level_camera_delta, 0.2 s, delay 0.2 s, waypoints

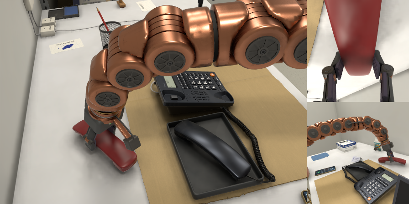R -150 510 469, -25 94 24, -69 0 -72, 48. Camera 556, -3 65 76, 100 5 0

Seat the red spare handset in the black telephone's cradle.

R550440520496536501491
